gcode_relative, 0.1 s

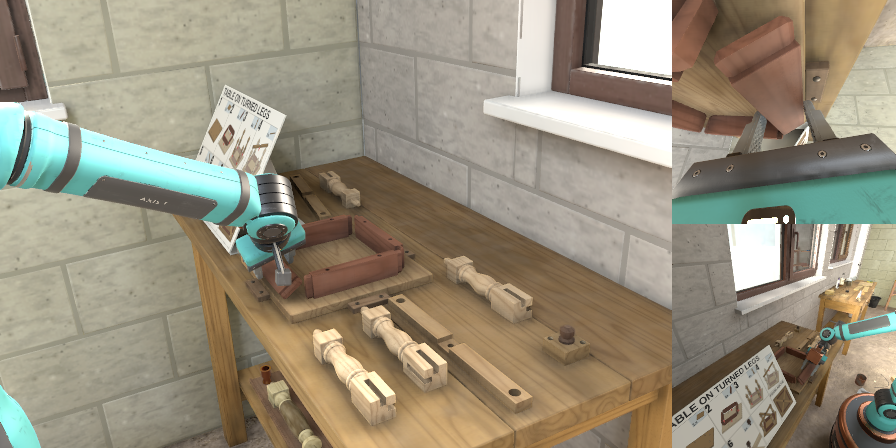R 459 316 46, 7 65 -76, -96 -18 -24, 53. Base. Camera 333 -767 570, 21 90 -39, 97 -25 -7

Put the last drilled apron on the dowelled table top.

G91 G1 X3.4 Y0.7 Z-2.3 A-0.5 B2.6 C0.0 S53.0
